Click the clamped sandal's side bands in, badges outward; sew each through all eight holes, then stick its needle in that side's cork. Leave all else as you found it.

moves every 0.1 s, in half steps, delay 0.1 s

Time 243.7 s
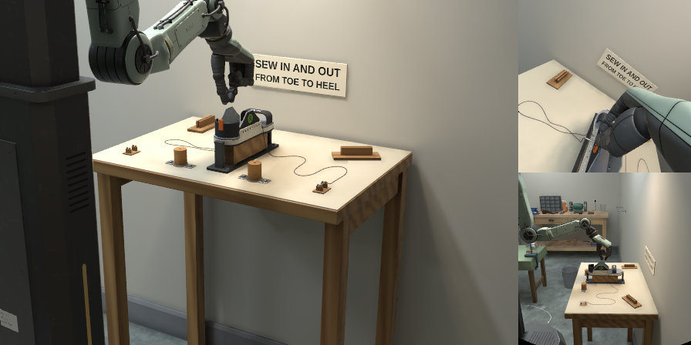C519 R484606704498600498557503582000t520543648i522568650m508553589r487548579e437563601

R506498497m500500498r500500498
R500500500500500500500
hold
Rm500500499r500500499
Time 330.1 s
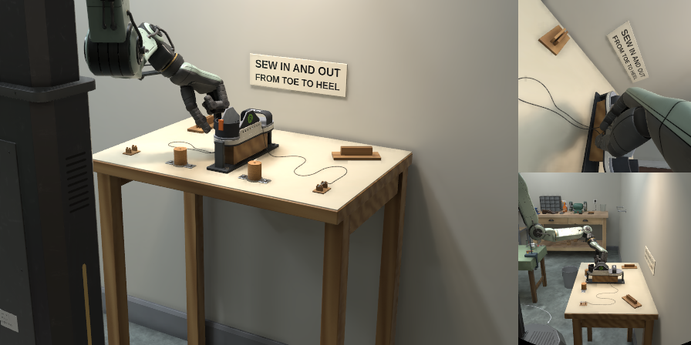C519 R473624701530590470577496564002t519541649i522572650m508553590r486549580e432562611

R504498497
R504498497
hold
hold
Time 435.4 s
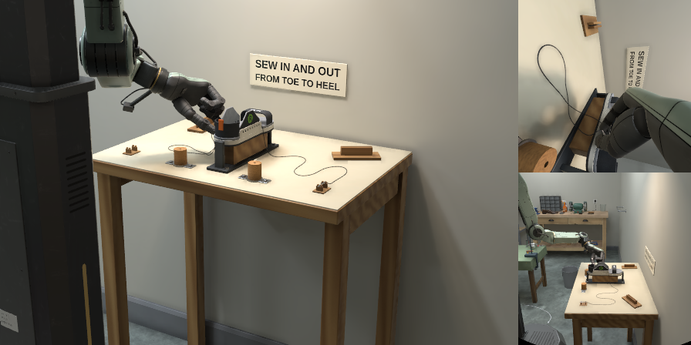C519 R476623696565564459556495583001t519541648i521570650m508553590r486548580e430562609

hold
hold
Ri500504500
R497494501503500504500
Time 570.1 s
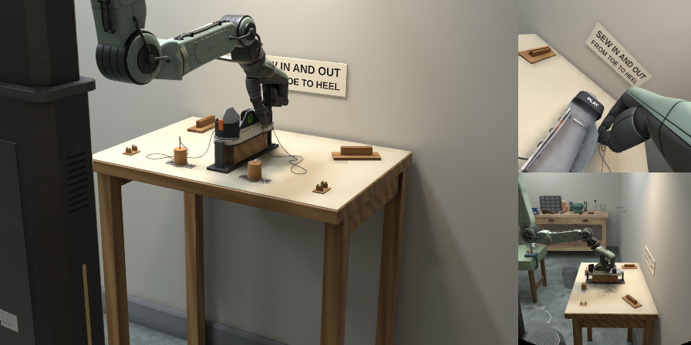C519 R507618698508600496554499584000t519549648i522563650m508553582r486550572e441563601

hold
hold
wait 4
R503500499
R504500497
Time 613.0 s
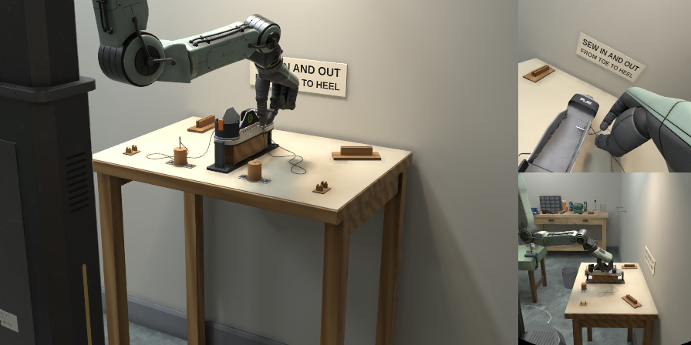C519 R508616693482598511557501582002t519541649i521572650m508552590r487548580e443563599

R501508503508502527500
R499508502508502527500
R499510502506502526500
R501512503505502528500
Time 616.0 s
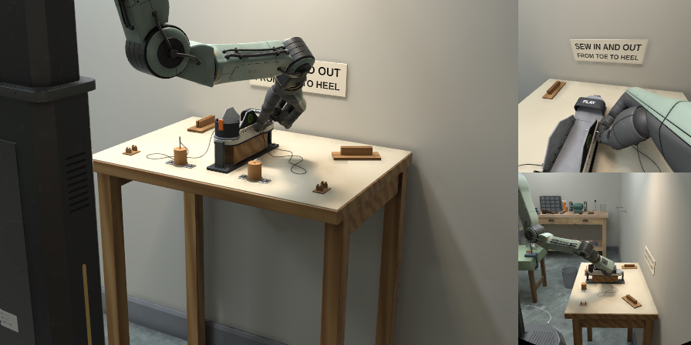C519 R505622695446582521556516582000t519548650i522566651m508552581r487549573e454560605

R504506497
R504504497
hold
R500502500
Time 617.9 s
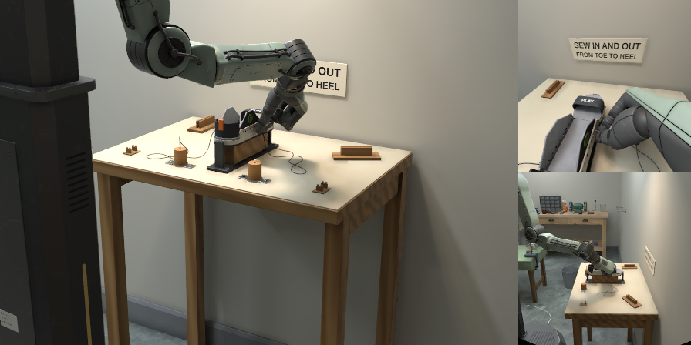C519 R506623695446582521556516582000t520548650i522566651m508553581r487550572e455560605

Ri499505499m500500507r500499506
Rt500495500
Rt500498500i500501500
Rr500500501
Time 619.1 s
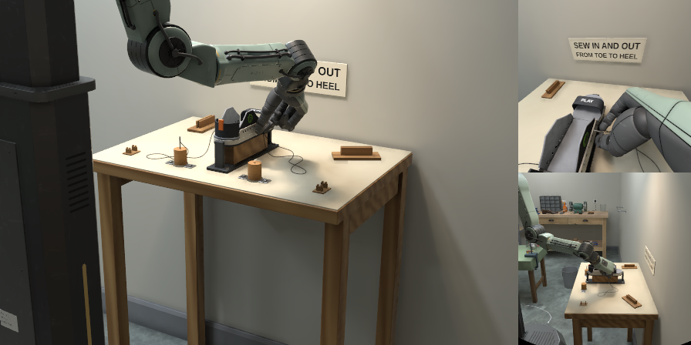C519 R506623694445581521555516582001t519542649i521571650m508553590r487548580e456560605

R502500501509500516500
R500502500509498516500
R500502500508498514500
R499500502504500509500
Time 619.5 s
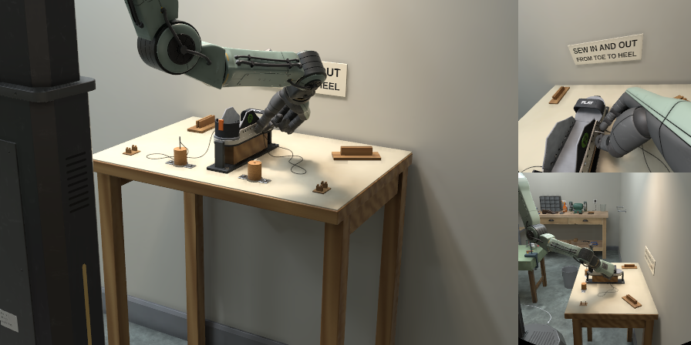C519 R506623695437573526553517583002t519541649i521572650m508553590r487548580e460558606

hold
hold
hold
R499500502
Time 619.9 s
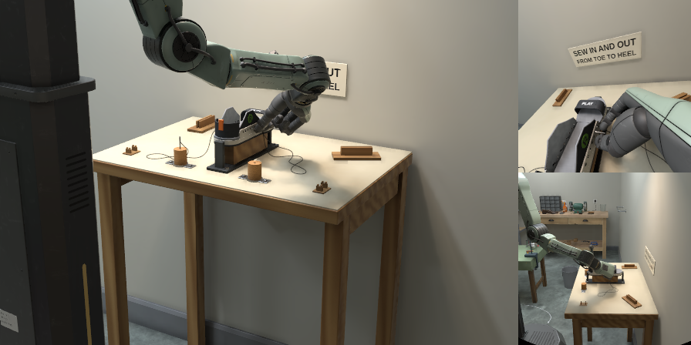C519 R506623695432568527552518584002t519541649i521572650m508553590r487548580e462558607

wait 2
R497500501t500502500i500498500
Rt500505500i500495500
hold
Rt500505500i501493500
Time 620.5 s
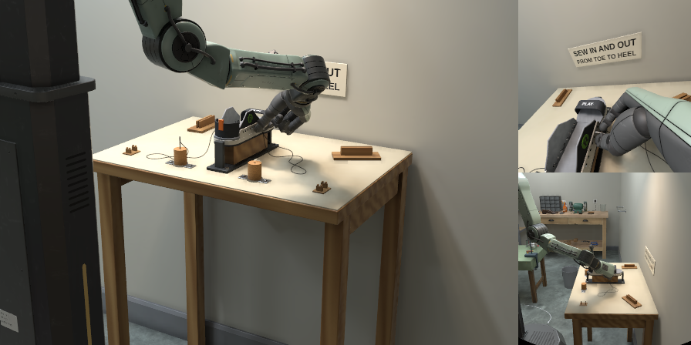C519 R506623695433568528552518583000t519544649i521570651m508553590r487548580e462558607

Rt500505500i501493499
Ri501492498
Rt500501500i501495499
Rt501505498i502491498m500500498r500500498
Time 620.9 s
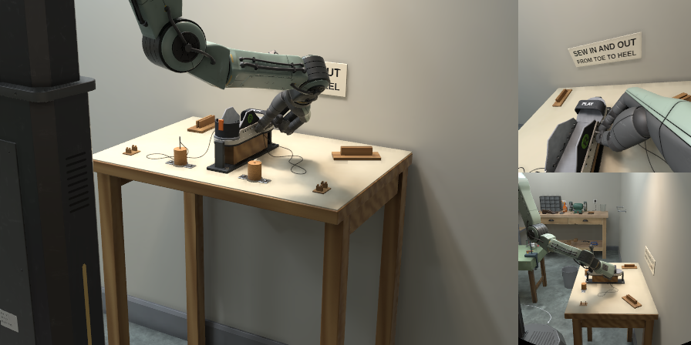C519 R506623695432568528552518583000t519547649i522566651m508553590r487548580e462558607

Rt501506498i502490498m500499496r500500496
hold
Rm500500496r500500496
Rt500507498m500500496r500500497
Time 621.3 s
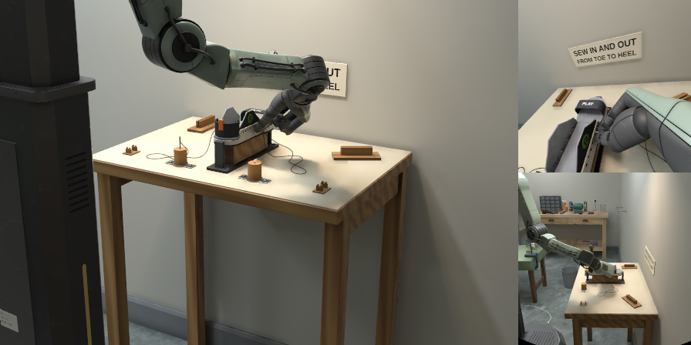C519 R505623695432568528552518583000t520546649i523564651m508552587r487548576e462558607

Rm500500496r500500497
Rm500500497r500501497
hold
Rm500501498
hold
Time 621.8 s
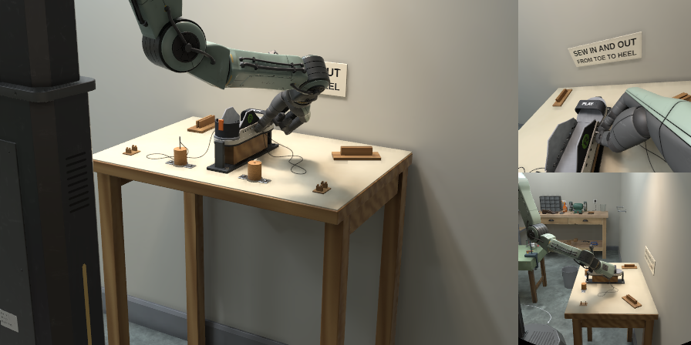C519 R506623695432568527552518583000t520546649i523563651m508552581r487549572e462558607

hold
R509502496
R519502490
R526502487
R530500482499500497500
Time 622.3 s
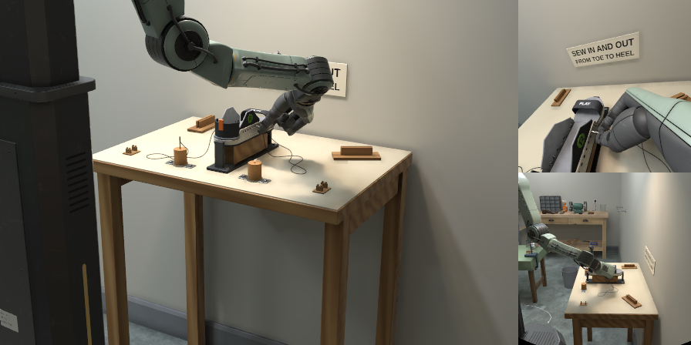C519 R507623694432568527552518584000t520546649i523563651m508553580r487550571e463557607

R533482473495504488500
R535462465488508480500
R532456463487508479500
R527460467488506480500
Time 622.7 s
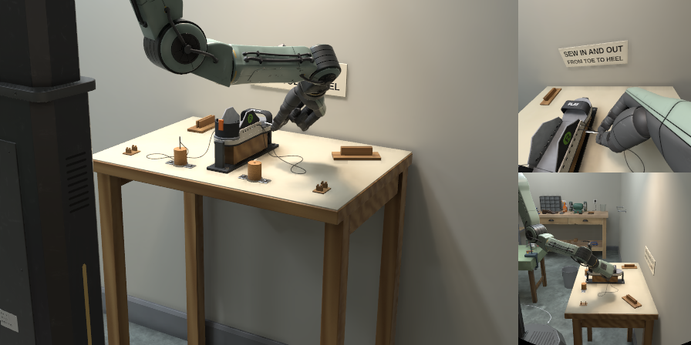C519 R516619688441576526557517580000t519546649i523563651m508553580r487550571e462558605

R518478480493504487500
R507494495
hold
R500500500
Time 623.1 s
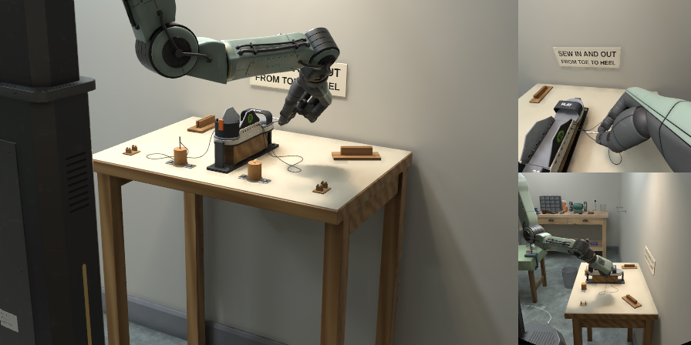C519 R520615684448582525561515578000t519546649i523563651m508553580r487550571e459560602

hold
hold
hold
hold
R520490484495502493500
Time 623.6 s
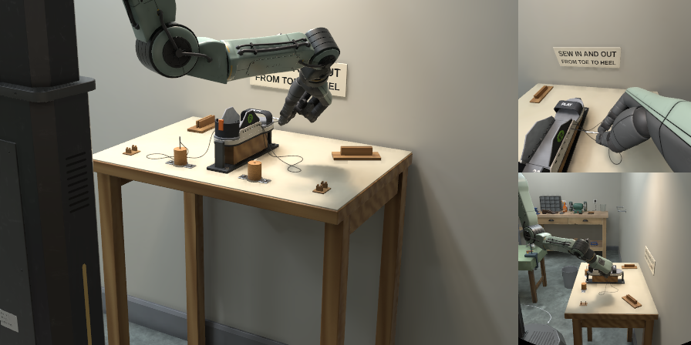C519 R520615684448582525560515578000t519546649i523563651m508553580r487550571e459559602

R542478466490506485500
R557470454489508483500
R566468447488506480500
R573468442489506483500
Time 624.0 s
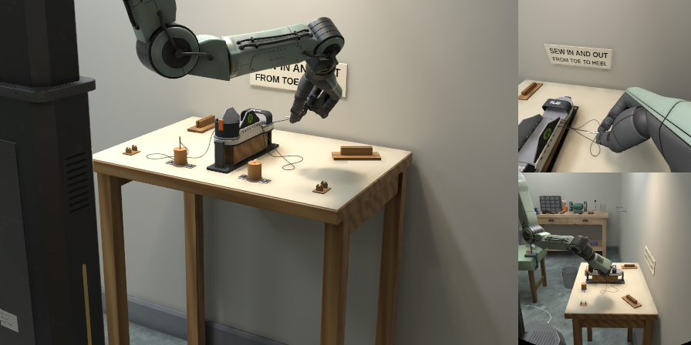C519 R526612679454586522564514576000t519546649i523563651m508553580r487550571e460559601

R575468443492504489500
R575466443494502490500
R576468441495502493500
R576468441495502493500
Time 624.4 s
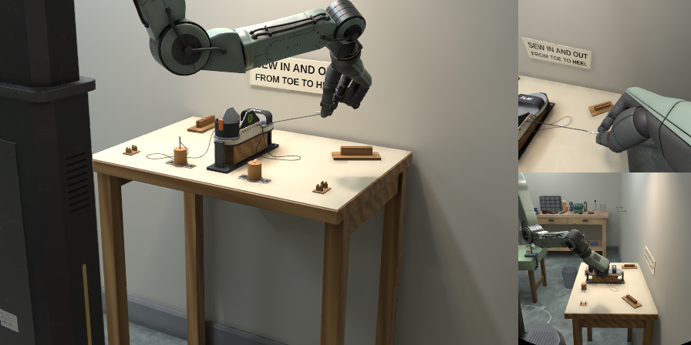C519 R545604665466593518568511572000t519546649i523563651m508553580r487550571e466557600

R576468441497502494500
R576468441496502495500
R576468441496502495500
R576468441497502494500
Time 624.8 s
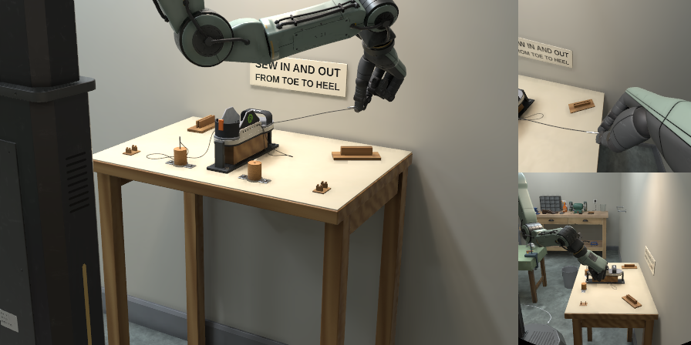C519 R562597652471594516570510571000t519546649i523563651m508553580r487550571e478552598

R576468441497502494500
R576466441496502495500
R576466441497502496500
R577466442498502495500
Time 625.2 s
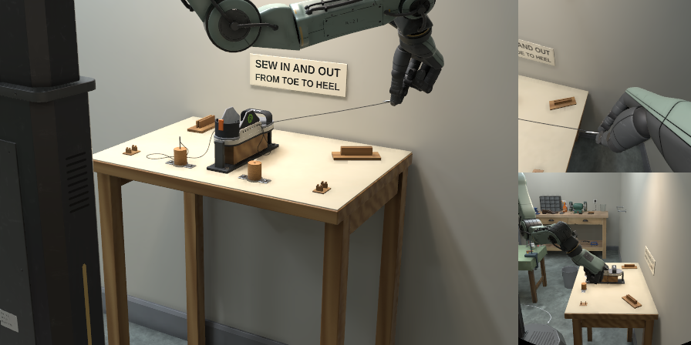C519 R580590639474596514571509570000t519546649i523563651m508553580r487550571e492545595

R576468441497502494500
R576468441496502495500
R572468444496502495500
R559472455
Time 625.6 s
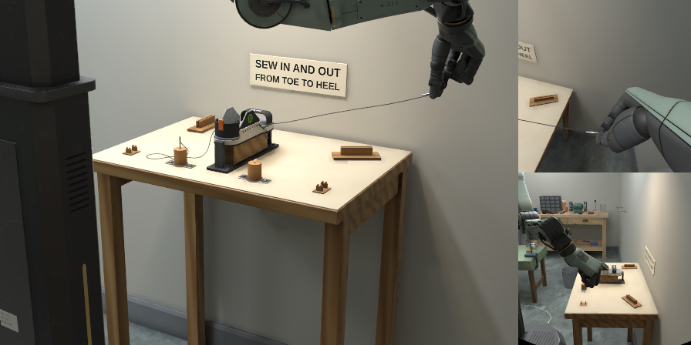C519 R597583626477597513572508569000t519546649i523563651m508553580r487550571e506532590

R544480465
R531486476499500497500
R522490485
R511494492
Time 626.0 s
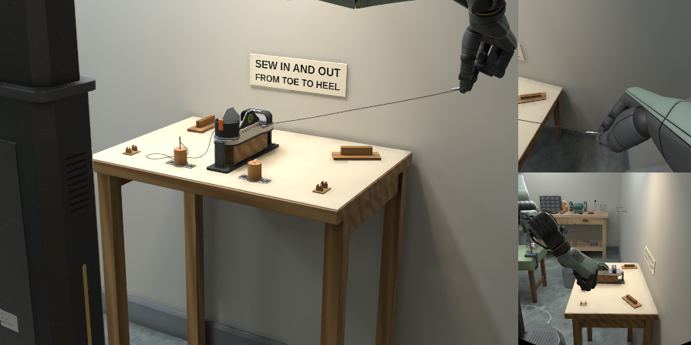C519 R608578617479597512573508568000t519546649i523563651m508553580r487550571e515521587

R504498497
hold
hold
hold
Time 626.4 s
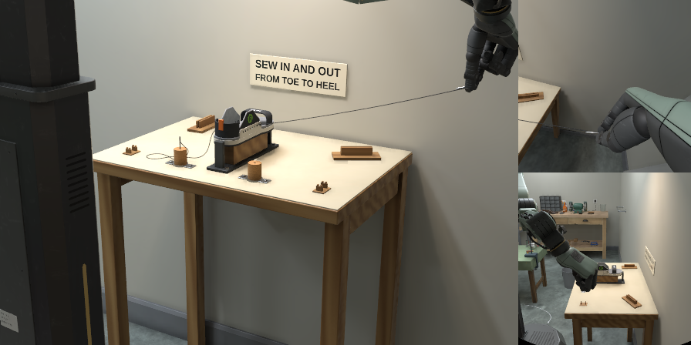C519 R610578616479597512573507568000t519546649i523563651m508553580r487550571e517519586

hold
R492498486503500504500
R486498472505500507500
R483498465506500510500
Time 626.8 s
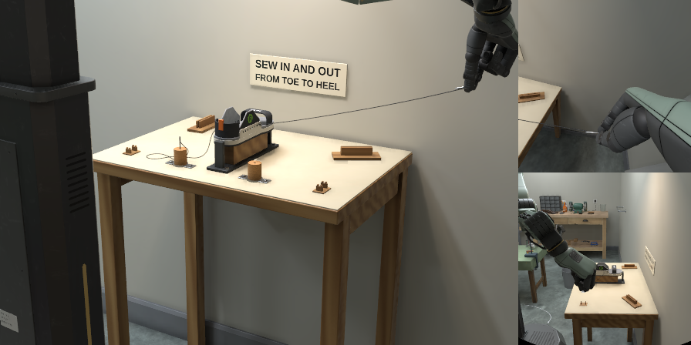C519 R608577614478597513573508568000t519546649i523563651m508553580r487550571e517519586

R481498464506500510500
R481498464506500510500
R483498465506500510500
R482498467506500510500
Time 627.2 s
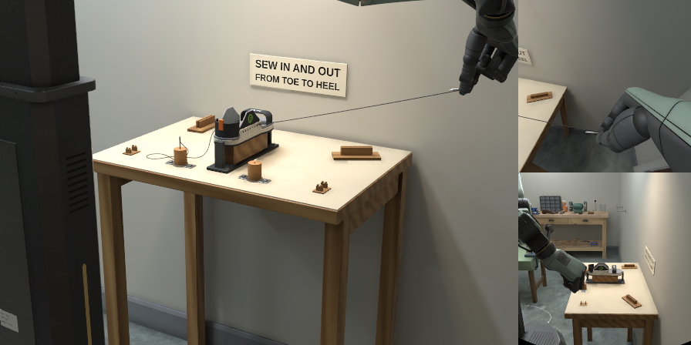C519 R604577607470594517572510568000t519546649i523563651m508553580r487550571e517518581

R482498470504500509500
R490498481
R498498495501500503500
R499500502
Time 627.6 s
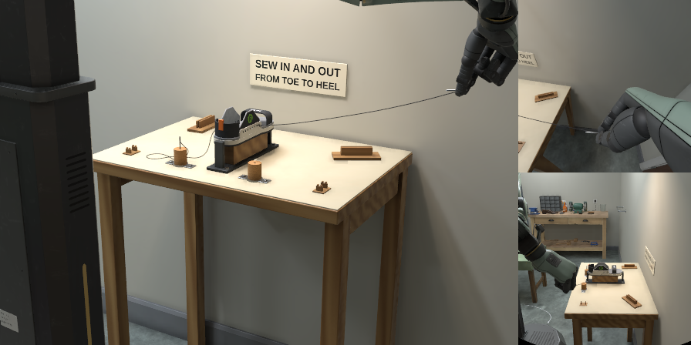C519 R601577601466592520572512569000t519546649i523563651m508553580r487550571e517517577

hold
hold
hold
hold
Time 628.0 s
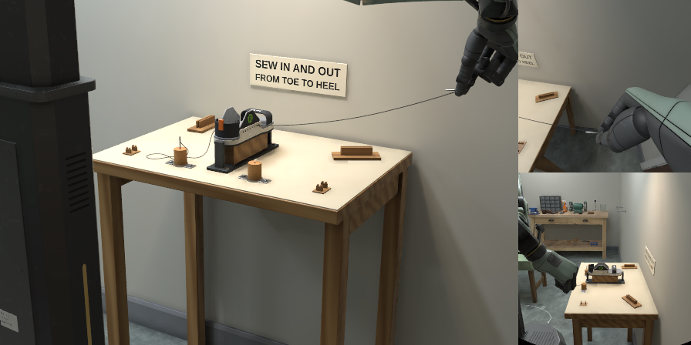C519 R601577602465592520572512569000t519546649i523563651m508553580r487550571e517517577

hold
hold
R500500500
hold
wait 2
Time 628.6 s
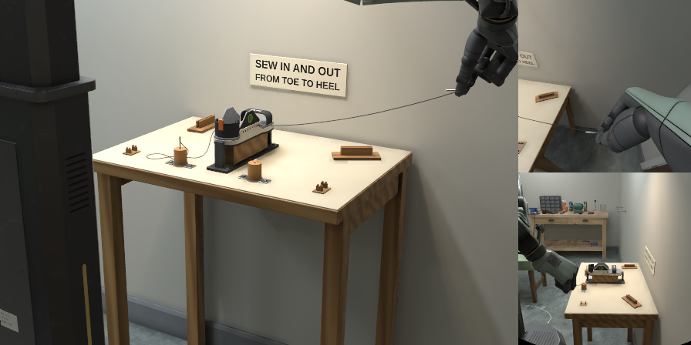C519 R601577602465592520572512569000t519546649i523563651m508553580r487550571e517517577

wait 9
R502498496
R507496492
hold
hold
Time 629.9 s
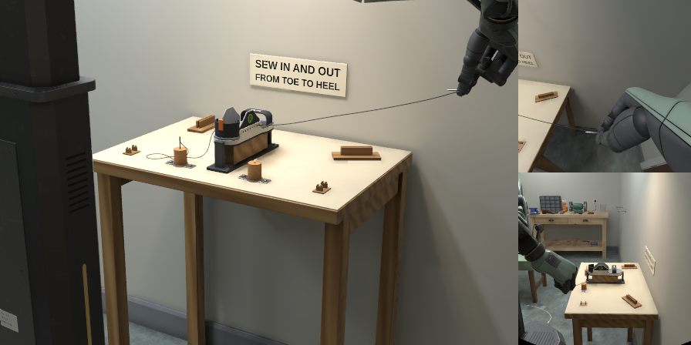C519 R602576601465592520572512569000t519546649i523563651m508553580r487550571e518515576

R500500500
hold
hold
hold
hold
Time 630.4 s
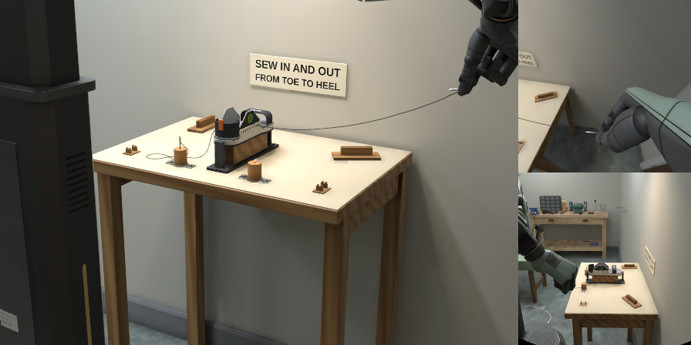C519 R602576601465592520572512569000t519546649i523563651m508553580r487550571e519515576

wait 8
R498500504
R489510528502500501500
R476520555503500504500
R467528577502498505500
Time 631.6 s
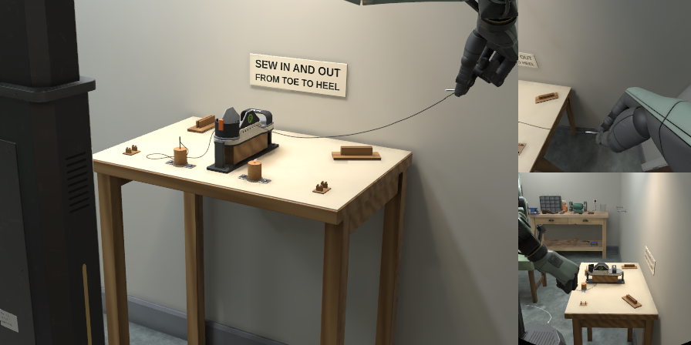C519 R601578605465591521572512569000t519546649i523563651m508553580r487550571e518516577

R462532589502498505500
R461534592504498505500
R459534591504498505500
R460534590503498506500
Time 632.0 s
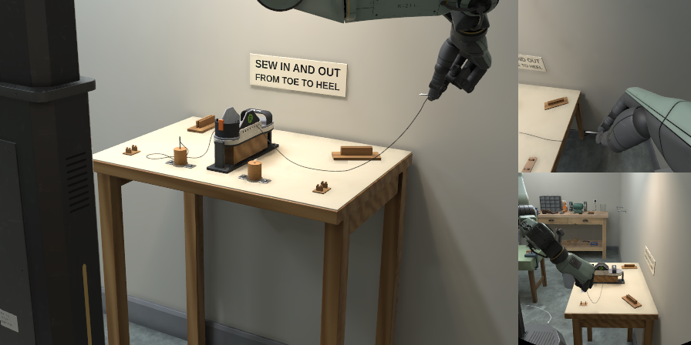C519 R593584622461590521570514570000t519546649i523563651m508553580r487550571e511526586

R460534590503498506500
R456534588504500505500
R451536585504500505500
R445538579505498507500
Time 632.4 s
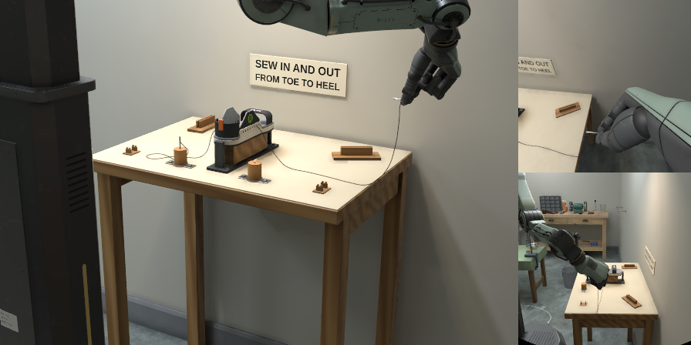C519 R582592644457587523569515571000t519546649i523563651m508553580r487550571e505533595

R440538576505498507500
R435538572504498505500
R429538566504498505500
R424538559505498507500
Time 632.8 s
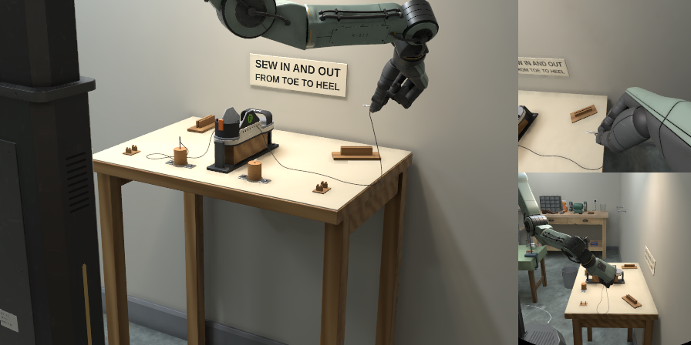C519 R570600658453585524567516573000t519546649i523563651m508553580r487550571e496540601

R420540554505500507500
R417540548503500506500
R412538543503498506500
R413538541505498507500
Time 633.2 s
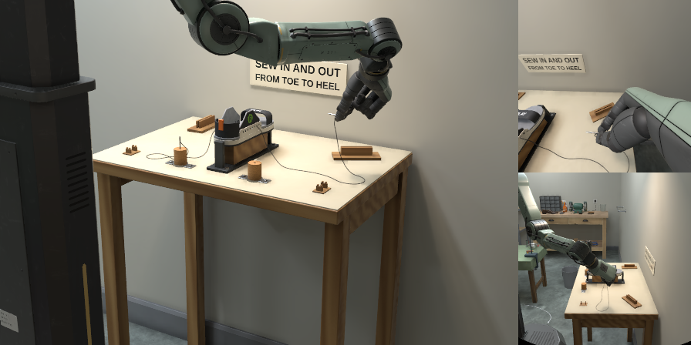C519 R552608670448582526565518574000t519546649i523563651m508553580r487550571e483549604

R415538542505498507500
R419538540503498506500
R422534537504498505500
R427528533
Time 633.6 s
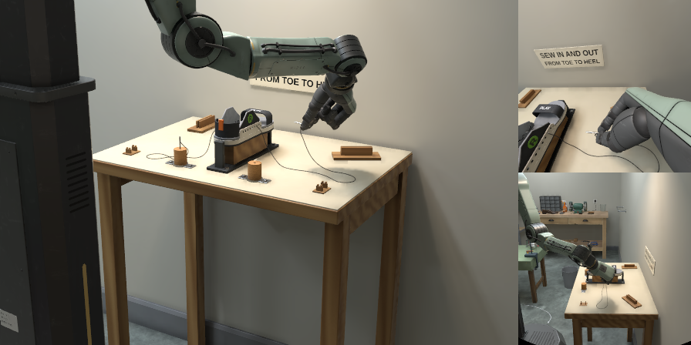C519 R531618680444578527563519575000t519546649i523563651m508553580r487550571e471555604

R432522529
R435518526502500501500
R441516525
R456510522
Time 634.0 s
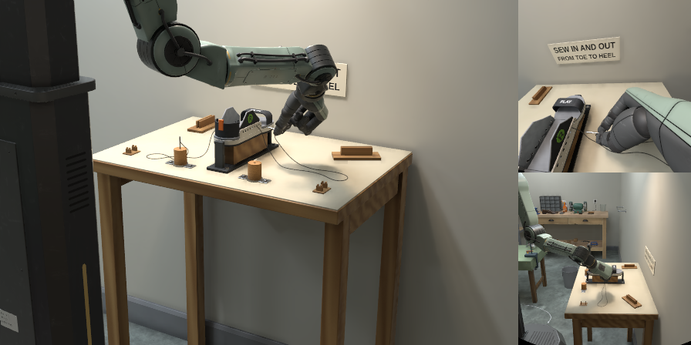C519 R515622687443577528563519576000t519546649i523563651m508553580r487550571e460559603

R471504516
R486500508
R495500502
hold
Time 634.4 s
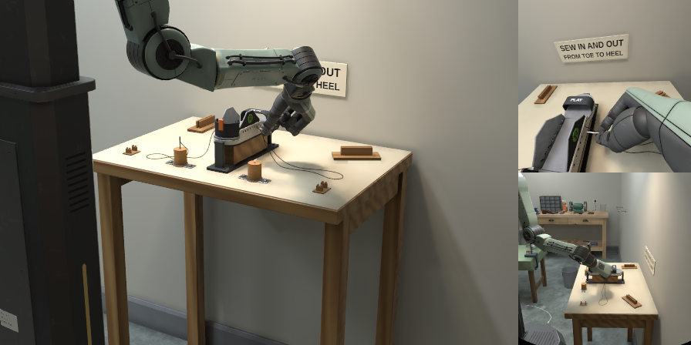C519 R510623690443577528563519576000t519546649i523563651m508553580r487550571e455561602

hold
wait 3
R497498501500502500500
R494498503498504499500
R493498505
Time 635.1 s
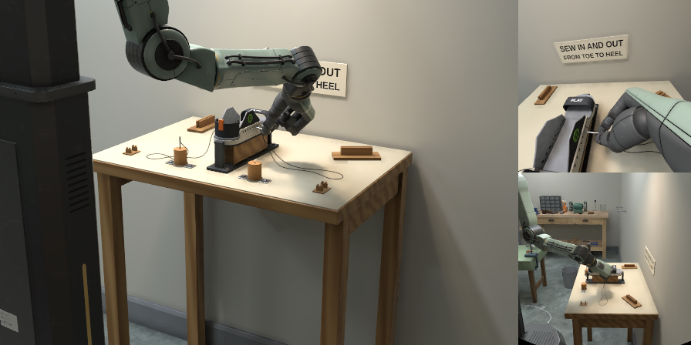C519 R509623690443577529563519575000t519546649i523563651m508553580r487550571e454561602

R494498503
hold
hold
hold
hold
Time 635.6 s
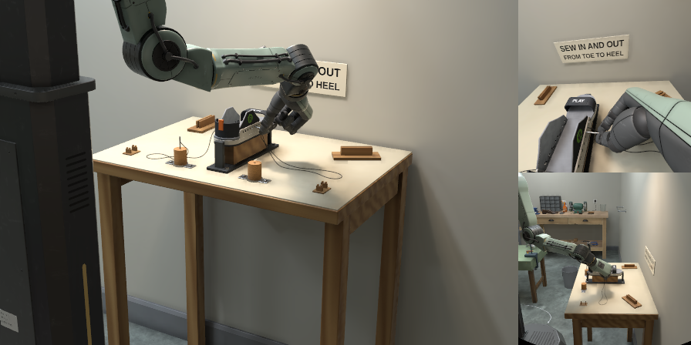C519 R508623690444577529564519575000t519546649i523563651m508553580r487550571e453561602

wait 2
R498502504498500504500
R494502506497498505500
R493500508496496507500
R493500508495496509500
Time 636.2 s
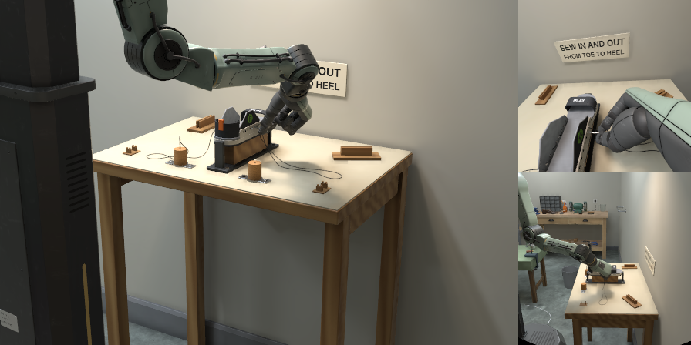C519 R508623691442577528563521575000t519546649i523563651m508553580r487550571e454561602

R494500506492496510500
R494502506491496511500
R495500509491496511500
R493502508493496512500
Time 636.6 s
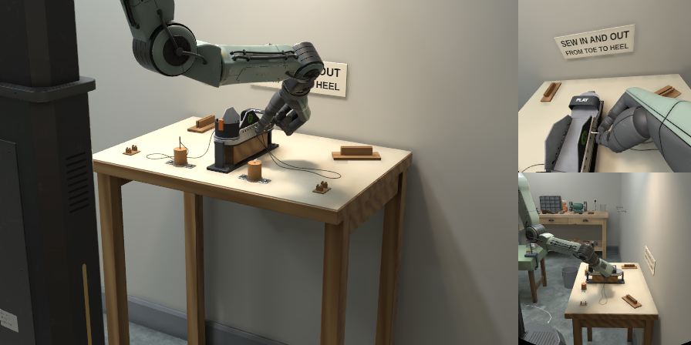C519 R506623692436574523559528575000t519546649i523563651m508553580r487550571e458559606

R494500506497496510500
R495500502502498508500
hold
hold
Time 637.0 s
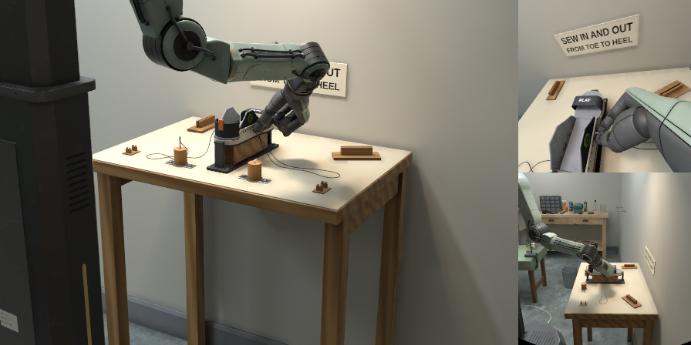C519 R505623693429568519554536576000t519546649i523563651m508553580r487550571e462557609

R499500502
hold
hold
R500500500
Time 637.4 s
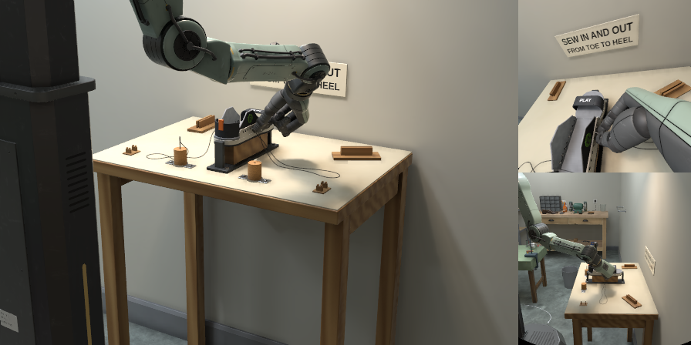C519 R504623693429568519554535576000t519546649i523563651m508553580r487550571e462557609

hold
hold
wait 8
Rt501507498i500494498m500500501
Rt501503499i499500500m500500504r500500503
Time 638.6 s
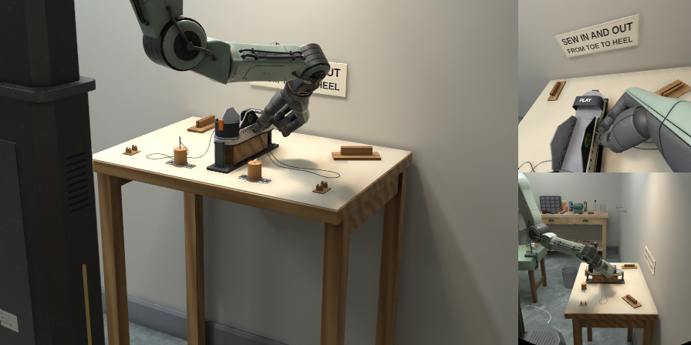C519 R504623693429568519554535576000t519546649i523563651m508553580r487550571e462557609

Rt501498499i499506500m500500507r500499507
Rt501497499i499508500m500500508
Rt501497499i499510499r500499505
Ri499511499
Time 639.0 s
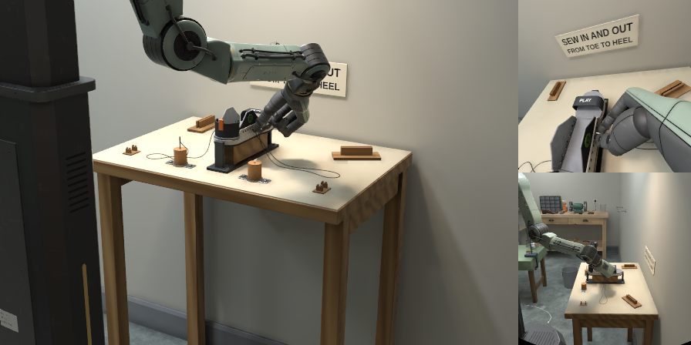C519 R504623693429568519554535576000t519543649i522564651m508553587r487549577e462557609

Rt500499500i499509499
Ri499507500
hold
Ri499504501
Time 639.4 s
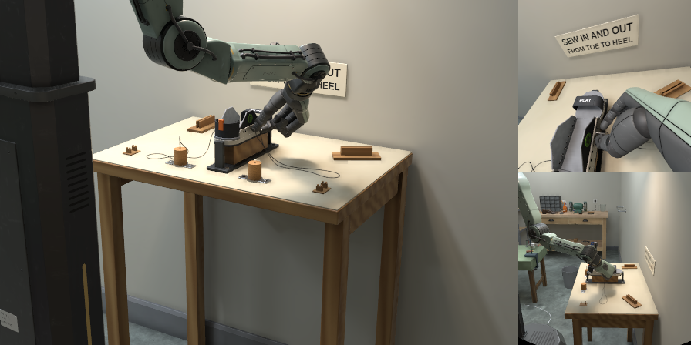C519 R504623693429568519554535576002t520541648i521573648m508553589r487548579e462557609

Ri499503502
hold
Ri499502502
R497502501
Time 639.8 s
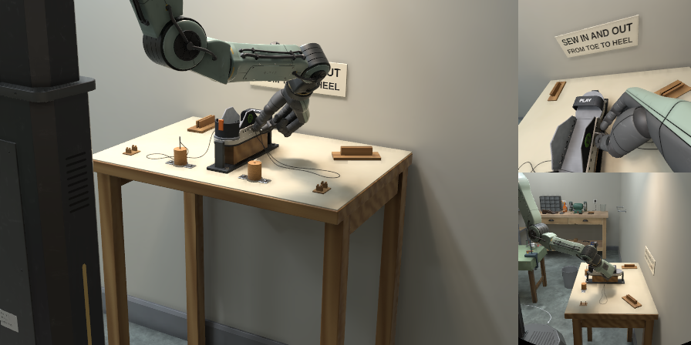C519 R505623693429568519554535576002t520541648i521572649m508553589r487548579e462557609

Ri499502502
R503496499497500496500
R509484496496498491500
R508474498494496481500i500499499
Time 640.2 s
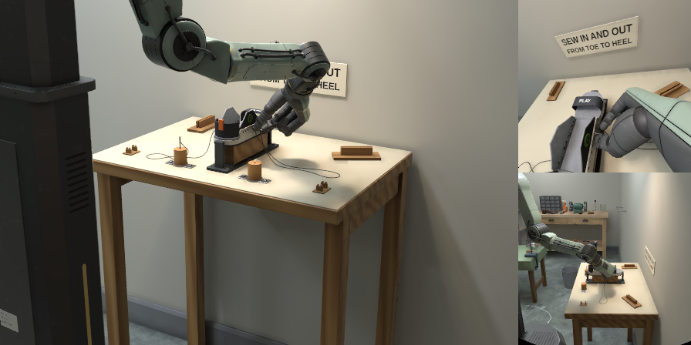C519 R505622693431570518555535576003t520541648i521574651m508553589r487548579e462558608

R503472499492496473500i501497499
R496474498491494470500
R496474498491494467500t500499501i500498500
R496476500491494467500t500501500i500497499
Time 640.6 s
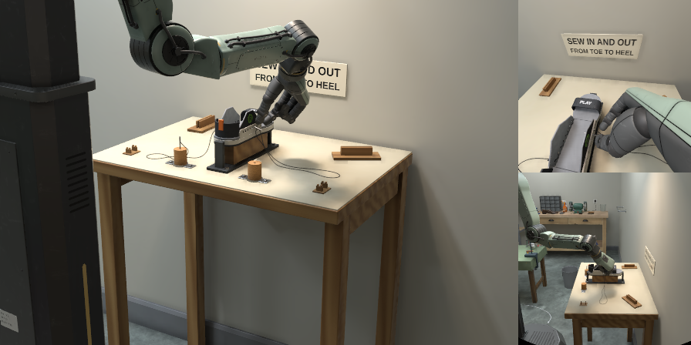C519 R506617692446583512559527576002t520541648i522571651m508553589r487548579e456560606

R495478502491494467500t500501500i500499500
R493478501491494467500
R490478501491494467500
R486480504491494467500
